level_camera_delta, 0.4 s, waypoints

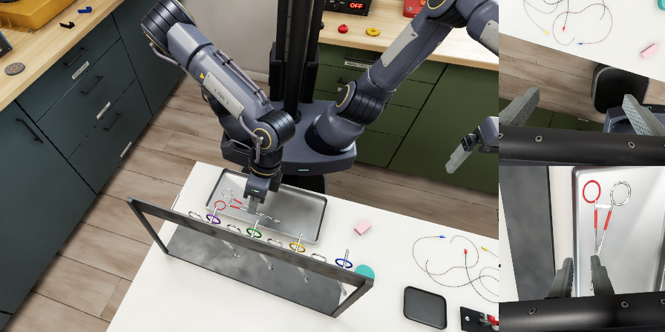R -8 663 355, -19 96 -21, 26 25 93, 22. L 452 512 348, 0 100 0, -99 0 12, 110. Camera 730, -2 82 58, 100 3 0

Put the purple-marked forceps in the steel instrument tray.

R487471484479474540500 L500500500500500500500
